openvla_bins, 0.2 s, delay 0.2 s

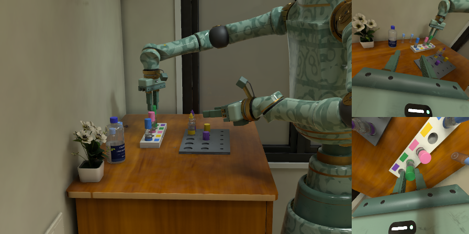R -92 -41 1793, 3 97 25, -64 21 -74, 23. L 113 -15 1366, -75 6 66, 64 -20 74, 52. Base. Camera 520, -2 -97 -25

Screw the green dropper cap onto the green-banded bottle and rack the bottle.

128 129 128 128 128 128 32 128 128 128 128 128 128 121 128 128 128
